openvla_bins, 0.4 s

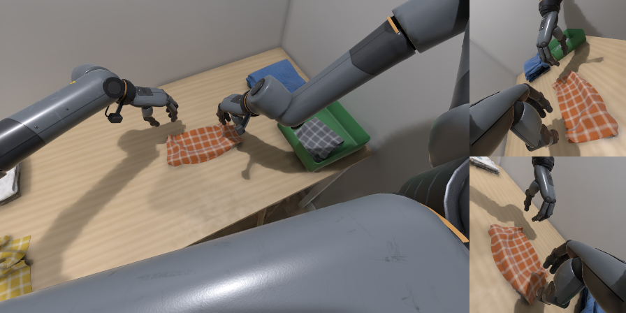R -9 -99 670, 1 45 89, -70 -63 33, 37, tips 16 20 123, 26 74 125, 6 74 125, -15 75 121. L -224 -117 682, 0 46 89, -86 45 -23, 34, tips 17 -22 123, 26 -72 125, 6 -72 125, -15 -73 121. Base. Camera 662, 0 -46 -89

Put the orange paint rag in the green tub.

123 137 124 128 147 171 99 128 128 128 128 128 128 128 128 128 128 128 128 135 123 131 128 137 146 91 128 128 128 128 128 128 128 128 128 128 128 128 128 128 128
